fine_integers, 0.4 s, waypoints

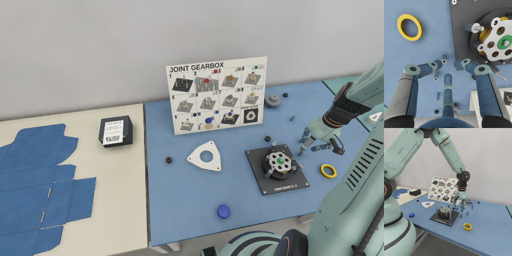R 327 -310 89, 0 1 -100, 63 78 0, 27, tips 0 -22 147, 19 11 146, -19 11 146. Base. Camera 43 196 700, 59 -11 -80, -18 -98 0
32743,-31031,8896,-10426,-29584,-95,2740,0,-2160,14663,1889,1080,14630,-1871,1108,14617,0,0,0

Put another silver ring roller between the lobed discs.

33368,-32235,3800,-10444,-29595,-51,2785,0,-2171,14662,1952,1075,14627,-1892,1146,14610,-10,3,0
